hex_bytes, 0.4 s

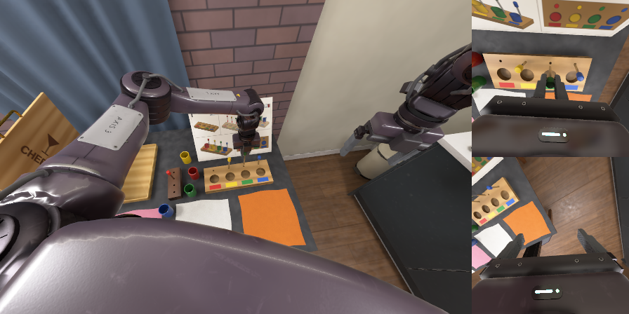R 351 348 232, 0 100 0, 97 0 -25, 110. L 41 608 417, -1 100 -1, 99 1 12, 15. Base. Camera 753, 0 84 55, 100 0 0

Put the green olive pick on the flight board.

80080080080080080000080780C85C800800800EA7800800800
